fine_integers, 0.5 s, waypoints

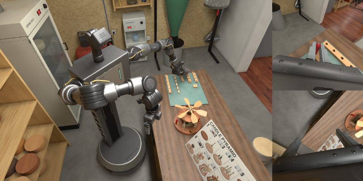R 520 -44 421, 0 0 -100, -26 97 0, 110. L 220 878 68, 8 89 -45, 100 -9 0, 12. Base. Camera 867 -446 1219, -53 47 -71, 72 69 -8
52019,-4406,42124,4059,-31143,2,11000,22010,87803,6784,-16290,-14882,-9960,1246,0,0,0

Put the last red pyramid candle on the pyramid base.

52010,-4437,42134,4058,-31145,-3,11000,14787,88726,25517,-15022,-15799,-9152,0,-1,11,2
